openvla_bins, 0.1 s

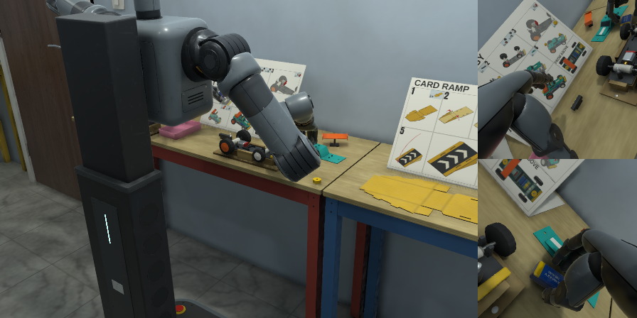R 214 -26 1601, 3 91 41, 39 -39 83, 40, tips 17 19 123, 26 75 124, 6 75 125, -13 40 67. L -148 -199 1734, 4 90 42, -91 20 -35, 96, tips 19 27 115, 31 -128 111, 6 -133 117, -21 -134 106. Base. Camera 673, -4 -91 -41

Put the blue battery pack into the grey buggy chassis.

127 130 130 128 128 128 107 128 128 128 128 128 128 128 128 128 128 128 128 128 128 128 128 128 128 255 128 128 128 128 128 128 128 128 128 128 128 128 128 128 128
